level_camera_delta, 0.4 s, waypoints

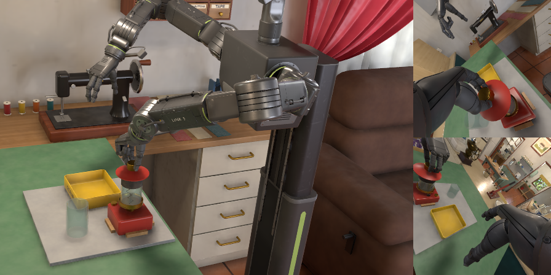R -242 648 1611, 0 100 0, -59 0 -80, 81, tips 13 -11 103, 20 89 104, 5 90 105, -8 34 56, -18 33 50. L -119 730 1347, 0 100 -1, 57 -1 -82, 24, tips 12 -21 104, 21 -58 106, 6 -58 105, -8 -34 50, -18 -34 45. Base. Camera 1793, 5 42 90, 99 -11 0

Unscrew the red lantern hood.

R499501500500500500500t500500500i500500500r500500499l500500500 L501500501500443500486t502489497i498508498m499504499r500499498l500499498 B500500500
